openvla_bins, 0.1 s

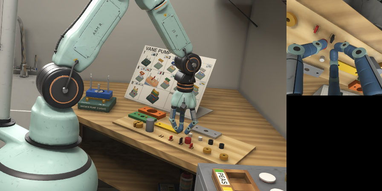R 139 123 1240, -6 95 31, -79 -24 57, 12, tips 0 -25 146, 8 4 147, -7 3 146. Base. Camera 558, 7 -95 -31

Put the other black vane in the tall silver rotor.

127 133 130 128 130 128 20 128 128 128 128 128 128 128 128 128 128 128 128
